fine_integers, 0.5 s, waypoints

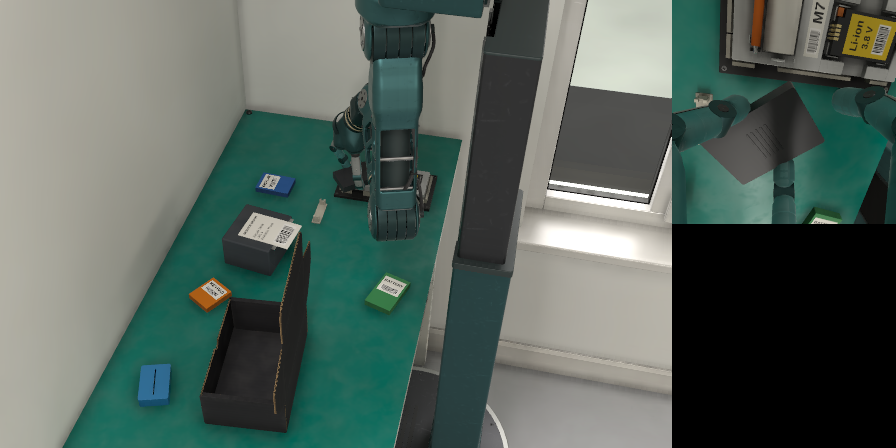R 175 -215 109, -10 -14 -99, -93 36 5, 67, tips 0 -38 153, 42 24 152, -33 19 154. Base. Camera -121 1250 1340, 17 -71 -68, -97 -23 0
17462,-21548,10910,16838,-24546,842,6682,0,-3776,15251,4222,2437,15241,-3344,1931,15374,0,0,0

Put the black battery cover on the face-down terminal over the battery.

8892,-28496,7060,9133,-28554,-220,5191,0,-2254,14793,4224,2497,15244,-1451,835,14766,76,1,-13
